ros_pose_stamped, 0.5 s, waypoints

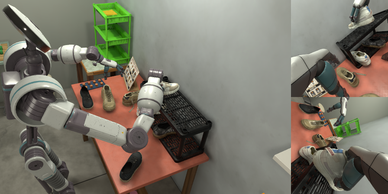R 805 15 393, 60 -2 -80, 5 100 1, 50, tips 22 28 153, 30 96 154, 6 100 154. L 603 389 305, 17 -4 -98, -95 25 -17, 110, tips 21 7 153, 30 -123 155, 5 -123 155. Base. Camera -20 -1189 1399, 40 69 -61, 88 -46 7
right_pose: {position: {x: 0.8050, y: 0.0153, z: 0.3928}, orientation: {x: 0.024, y: 0.947, z: -0.002, w: 0.319}}
right_gripper: {position: 0.0496}
right_thumb: {thumb_x: 0.0218, thumb_y: 0.0278, thumb_z: 0.1527}
right_index: {index_x: 0.0299, index_y: 0.0960, index_z: 0.1541}
right_middle: {middle_x: 0.0057, middle_y: 0.0995, middle_z: 0.1539}
left_pose: {position: {x: 0.6026, y: 0.3889, z: 0.3047}, orientation: {x: -0.609, y: 0.788, z: -0.068, w: 0.055}}
left_gripper: {position: 0.1098}
left_thumb: {thumb_x: 0.0210, thumb_y: 0.0070, thumb_z: 0.1534}
left_index: {index_x: 0.0299, index_y: -0.1234, index_z: 0.1548}
left_middle: {middle_x: 0.0054, middle_y: -0.1228, middle_z: 0.1547}
base: {forward: 0.0000, left: 0.0000, turn_left: 0.000}

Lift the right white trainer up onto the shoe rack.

right_pose: {position: {x: 0.8119, y: 0.0143, z: 0.3884}, orientation: {x: 0.025, y: 0.946, z: -0.002, w: 0.324}}
right_gripper: {position: 0.0347}
right_thumb: {thumb_x: 0.0236, thumb_y: 0.0603, thumb_z: 0.1432}
right_index: {index_x: 0.0295, index_y: 0.0722, index_z: 0.1491}
right_middle: {middle_x: 0.0057, middle_y: 0.0908, middle_z: 0.1519}
left_pose: {position: {x: 0.6017, y: 0.3888, z: 0.3051}, orientation: {x: -0.609, y: 0.788, z: -0.069, w: 0.055}}
left_thumb: {thumb_x: 0.0211, thumb_y: 0.0062, thumb_z: 0.1535}
left_index: {index_x: 0.0298, index_y: -0.1236, index_z: 0.1548}
left_middle: {middle_x: 0.0055, middle_y: -0.1230, middle_z: 0.1547}
